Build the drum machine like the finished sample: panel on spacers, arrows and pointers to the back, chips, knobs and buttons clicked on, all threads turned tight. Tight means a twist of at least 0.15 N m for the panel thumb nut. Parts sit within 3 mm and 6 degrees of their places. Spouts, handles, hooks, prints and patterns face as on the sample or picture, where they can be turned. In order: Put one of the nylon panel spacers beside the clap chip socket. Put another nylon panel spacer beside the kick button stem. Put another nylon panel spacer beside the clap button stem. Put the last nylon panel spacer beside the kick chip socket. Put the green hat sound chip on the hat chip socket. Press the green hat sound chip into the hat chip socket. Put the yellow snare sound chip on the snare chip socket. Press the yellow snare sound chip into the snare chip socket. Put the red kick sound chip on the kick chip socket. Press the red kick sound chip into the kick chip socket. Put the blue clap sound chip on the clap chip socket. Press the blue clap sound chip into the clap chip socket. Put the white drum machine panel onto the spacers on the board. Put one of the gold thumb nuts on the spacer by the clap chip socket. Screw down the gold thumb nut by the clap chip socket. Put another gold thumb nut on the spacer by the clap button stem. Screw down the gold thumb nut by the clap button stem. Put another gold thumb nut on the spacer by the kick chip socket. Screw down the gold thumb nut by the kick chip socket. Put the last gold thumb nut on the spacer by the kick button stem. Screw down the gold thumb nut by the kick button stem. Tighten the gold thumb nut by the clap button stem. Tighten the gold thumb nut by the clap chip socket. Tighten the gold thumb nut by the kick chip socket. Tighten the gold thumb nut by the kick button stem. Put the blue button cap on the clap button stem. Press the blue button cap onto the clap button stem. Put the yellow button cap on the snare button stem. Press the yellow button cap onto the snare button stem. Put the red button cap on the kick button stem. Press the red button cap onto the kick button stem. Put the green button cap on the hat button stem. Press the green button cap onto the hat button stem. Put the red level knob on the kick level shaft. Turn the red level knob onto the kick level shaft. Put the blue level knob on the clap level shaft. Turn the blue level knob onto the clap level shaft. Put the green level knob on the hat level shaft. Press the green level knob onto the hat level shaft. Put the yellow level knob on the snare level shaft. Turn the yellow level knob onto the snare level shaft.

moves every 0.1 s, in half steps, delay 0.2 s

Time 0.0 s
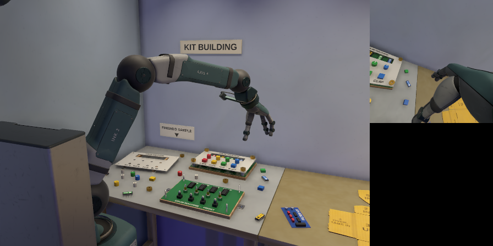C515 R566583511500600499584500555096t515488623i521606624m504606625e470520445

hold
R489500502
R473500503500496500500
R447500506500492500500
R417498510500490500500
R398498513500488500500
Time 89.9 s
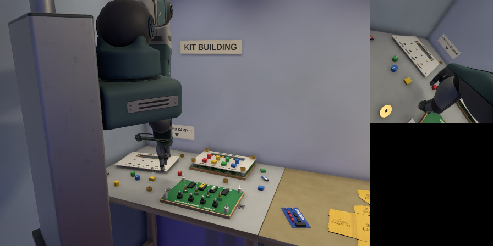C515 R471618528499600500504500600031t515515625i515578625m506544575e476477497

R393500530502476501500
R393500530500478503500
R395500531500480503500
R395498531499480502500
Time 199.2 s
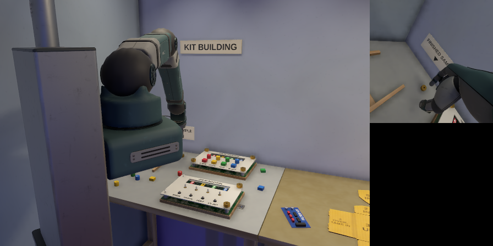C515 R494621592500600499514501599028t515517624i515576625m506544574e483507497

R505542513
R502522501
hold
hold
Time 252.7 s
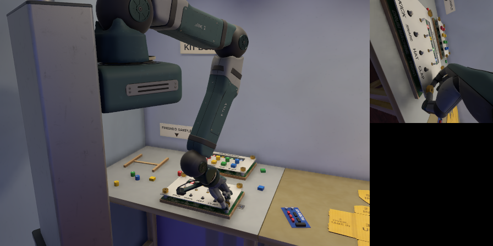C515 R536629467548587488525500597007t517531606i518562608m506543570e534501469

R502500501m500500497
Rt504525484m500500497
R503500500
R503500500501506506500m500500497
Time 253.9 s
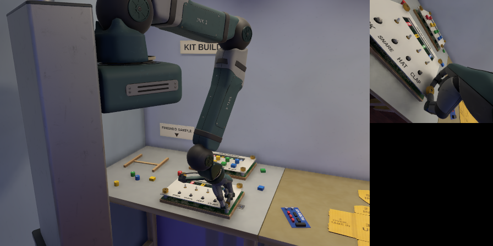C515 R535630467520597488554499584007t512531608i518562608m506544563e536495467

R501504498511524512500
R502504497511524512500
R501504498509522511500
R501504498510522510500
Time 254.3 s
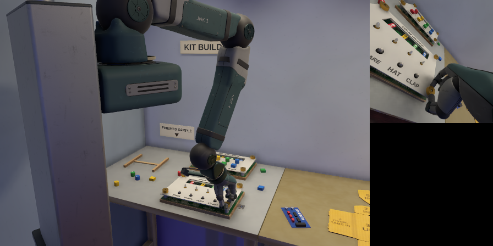C515 R534630467508599493568500573007t510531607i518561608m506545563e537494466

R501504498512524511500
R501504498513524509500
R501504498513524509500
R500504500513524509500t514526481i506475482
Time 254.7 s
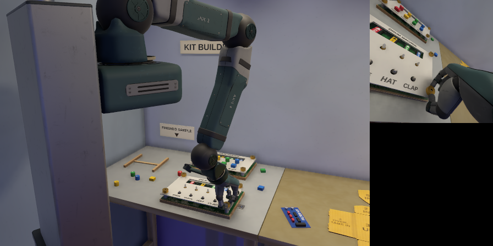C515 R534630467499600501580500560007t509532607i518561608m506545563e538495465

R500504500514522508500
R500504500514522508500t511525482
R500504500514524508500
R500504500515524506500
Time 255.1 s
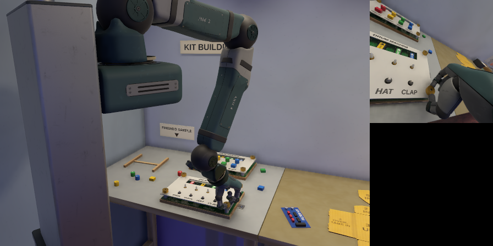C515 R534630467494599511589500546007t509532607i518562608m506545563e539496464

R500504500517522504500
R500504500517522504500
R500504500517522504500
R500504500517522504500
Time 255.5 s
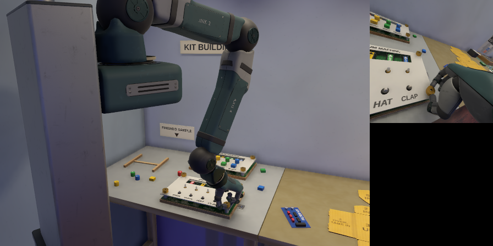C515 R534630467492597522594500533006t506533607i518562609m506545563e539498463

R500504500518522505500
R502504501515518503500
hold
hold
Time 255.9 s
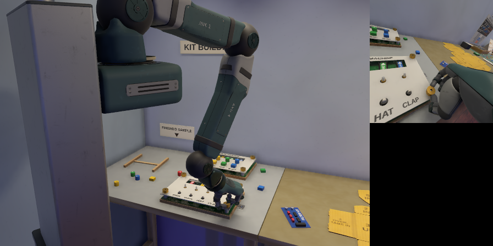C515 R534630467493593536598500517005t504534606i518562609m506545563e539501462

R499500502500500500500
hold
Rt516523484i506474479
hold
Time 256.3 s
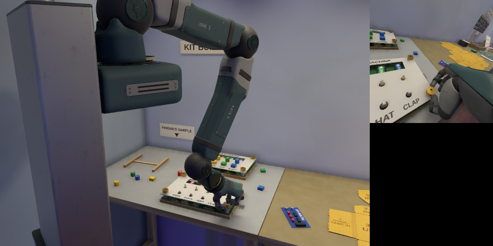C515 R534629467493593536599500517005t504534606i518562610m506545563e539501462

Rt514520487i505477483
R500502503t507509496i502489494
R502504501t500499500i500501500
R502504501501502498500t500497500i500503500
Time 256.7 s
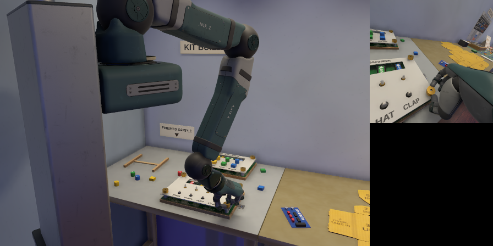C515 R534629468493593536599500517005t504534606i518562610m506545563e539501462

Rt499494500i499505500
Rt504489502i499509499m500499504
Rt509492502i499506499m500498507
Rt510496501i499503499m500498507
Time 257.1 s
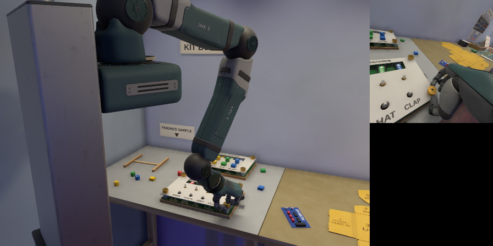C515 R534630468494593537599500517014t504528606i518568609m506545564e539502462

Rt508500499m500500506
Rt505500499i500499499m500500505
hold
R500488500t502500500
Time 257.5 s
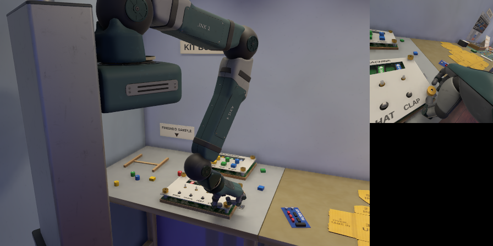C515 R534630468494593537599500516018t515524607i517571608m506544572e539502462

R500474503
R503466510495492497500
R508464520490480490500
R512476528483470486500
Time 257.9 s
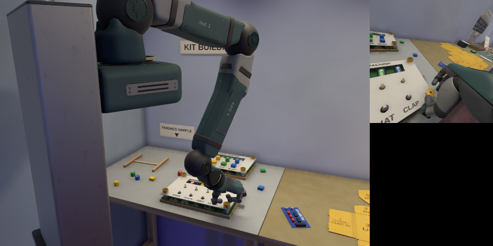C515 R534625469494593536598499519018t517524607i517570608m506543574e540497463

R516490533480464483500
R518498537479462481500
R518500537479462481500
R516498536479462481500
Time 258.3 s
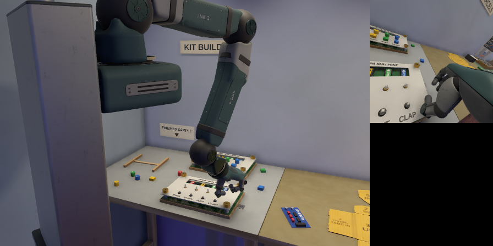C515 R538622475499598521590491543018t517524607i517570608m506543574e537491467

R515498538481462479500
R515498538481462479500
R515500538481462479500
R516500536481464479500
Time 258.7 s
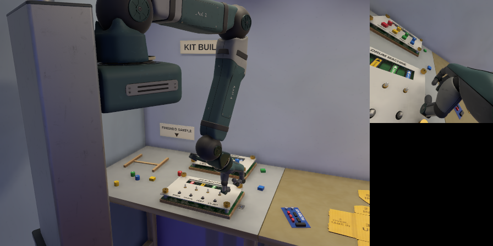C515 R542622482510599507572488569018t517524607i517570608m506543574e534488470

R516500536481464479500
R515498538480462476500
R515498538480462476500
R515500538480464476500
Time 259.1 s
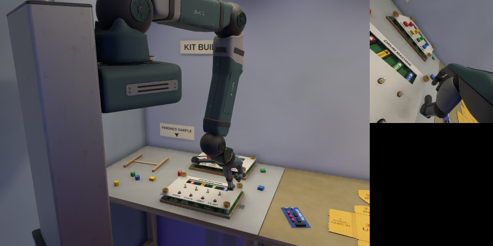C515 R546622490527596497548489587018t517524607i517570608m506543574e531486474

R517502539482464477500
R513508534483468478500
R512514528485472480500
R508522520489480488500
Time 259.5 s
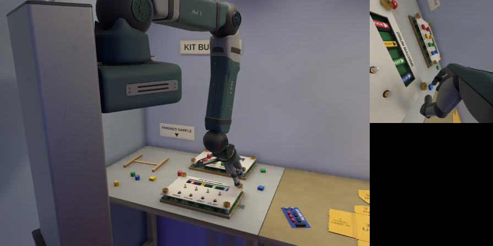C515 R551623498546589493519497598018t517524607i517570608m506543574e528487476

R503528510496492495500
R500526503
R498522499
R498512499
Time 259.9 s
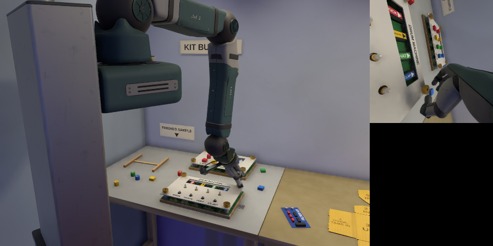C515 R552628500550586493513500599018t517524607i517570608m506543574e527492477

hold
hold
R500500500t501505500i501495500
hold
Ri500495500
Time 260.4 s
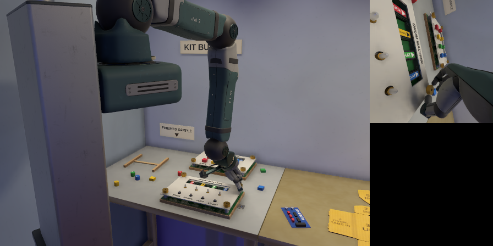C515 R552629500550586494513500599017t517525607i517569608m506543574e527494477

Ri500495500
Rt500501500i500495500
Rt500497500i500499500
Rt500506497i501493496m500500499
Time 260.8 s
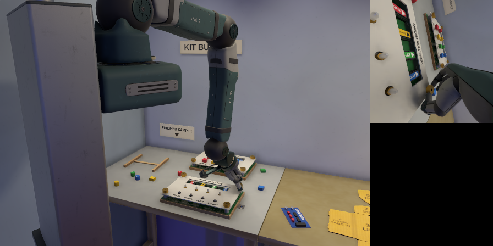C515 R552629500550586494513500599010t518528607i518563608m506543574e527494477

Rt501517492i503484490m500500497
Rt503525486i505477484
Rm500500497
Rt503523488i505477486m500500497
Rt502519490i504480488m500500497
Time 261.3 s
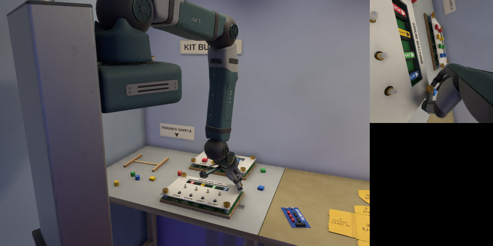C515 R552629500550586494513500599008t517530606i518562607m506543571e527494477

R500500500t502518491i504481489m500500497
Rt503520488i505479486m500500497
Rt503523486i505477484m500500497
Rt503525484i506475482m500500497
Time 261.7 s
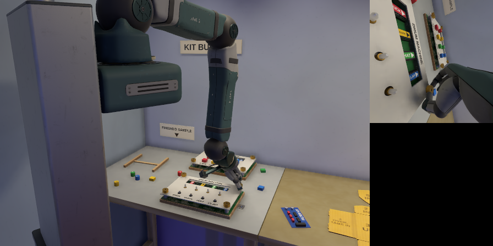C515 R551629500550586494513500599007t517531606i518562608m507543566e527494477

R501500498499504504500
R503500500503516517500m500501498
R503502500506526526500
R503502500508530527500
R503504500508530527500
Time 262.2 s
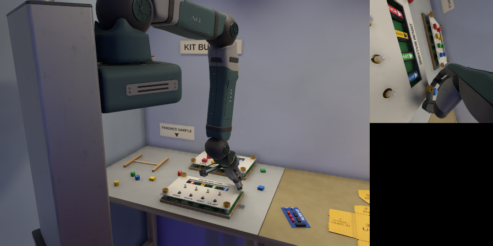C515 R551629500542590491521500598007t516531607i518562608m507544563e528492477

R504504498507530525500
R504504498508530523500
R504504498509526519500
R502502497508524516500t509525483i506475483m500501499
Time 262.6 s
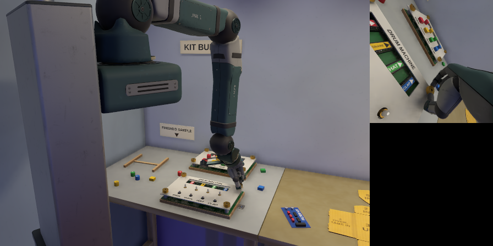C515 R551630500522597490542500591007t513531607i518562607m507544563e529490476

R501504498508522513500
R501504498508522513500
R501504498508522513500
R501504498508522513500
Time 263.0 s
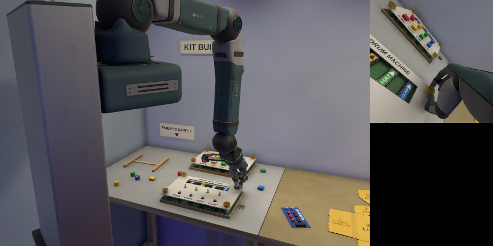C515 R550630500510599494557500582007t512531607i518562607m506545562e530489475

R501504498511524512500
R501506498512524511500
R501506498512522511500
R501506498510522510500t511525483i506476484
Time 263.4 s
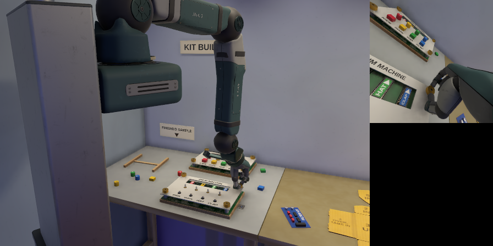C515 R550630500499600501571500571007t512531607i518562607m506545562e531489474

R501506498512522511500
R500506500512522511500
R500504500512522511500
R500504500513522509500
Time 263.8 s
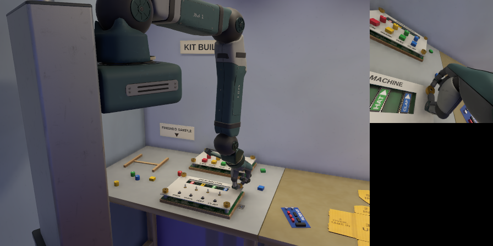C515 R550630500494599509580500560007t512531607i518562607m506545562e531490474

R500506500514522508500
R501506498514522508500t512525482
R501506498514522508500
R500506497516522509500
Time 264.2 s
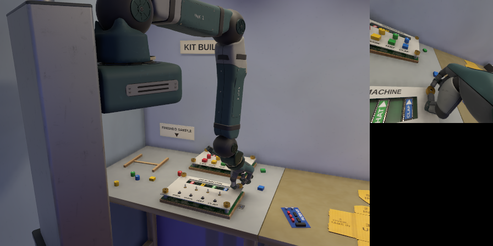C515 R550630500490597521588499547007t512531607i518562608m506545562e532492473

R498506499517520507500
R500506500513518506500
R500506500507510505500
hold
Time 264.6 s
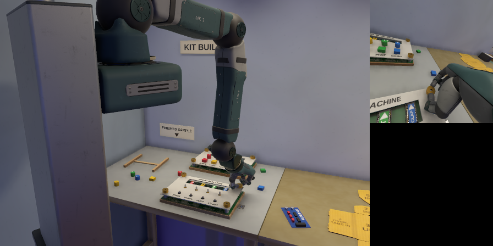C515 R550630500489593534594499534007t512532607i518563608m506545562e532494473

hold
R499500502500500500500
hold
hold
hold
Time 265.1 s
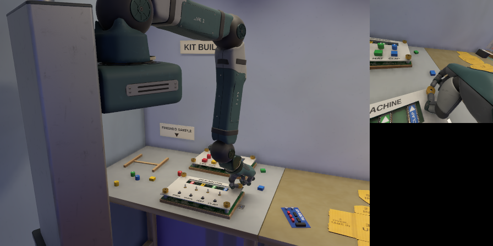C515 R550630500489593535595500532007t513532607i518563608m506545562e532494472

Rt509520489i504481490
R502504501t503506498i501494498
R500506500499502502500t500499500i500501500
Rt500496501i500503500
Rt499494501i499505500m500500501
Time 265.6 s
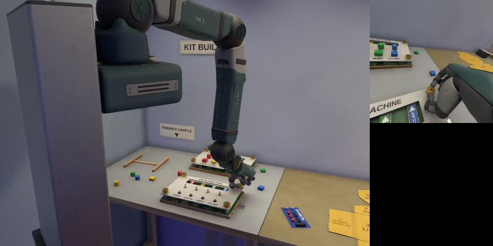C515 R549630501489593536595500531008t513532607i518563608m506545562e532494472

Rt501492500i499507499m500499505
R504498498t503495499m500498507
Ri500502500m500498507
Rt503500499m500500506
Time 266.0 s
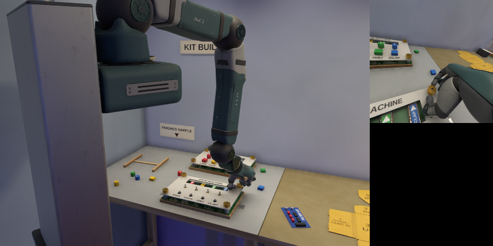C515 R550630501488593535595500531018t514524607i517570608m507544567e532494472

R500500500i500499500m500500505
R500496500
R497482500
R495468504501498498500
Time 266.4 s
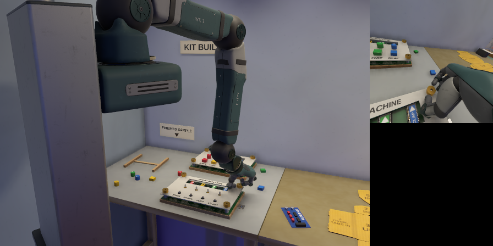C515 R550630500488593535595500531018t517524606i517570608m506543573e532494472

R481464509496486492500
R467470516489472488500
R457482523485464482500
R452494527485458480500
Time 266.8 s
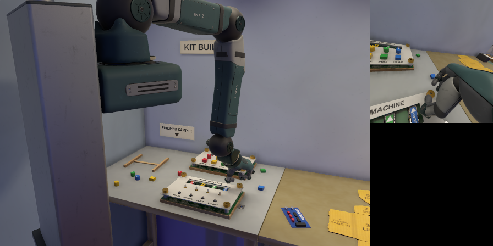C515 R546623502490595531591497541018t517524606i517570608m506543574e530487475

R450498526485458480500
R448500525485458480500
R447500526486458478500
R449500528486456478500
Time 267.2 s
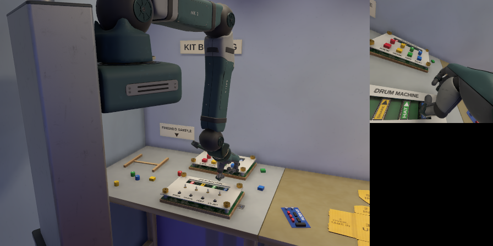C515 R536622507497598517573490568018t517524606i517570608m506543574e523486481

R449500528488458479500
R447500526489458478500
R447500524489458478500
R448500525489458478500
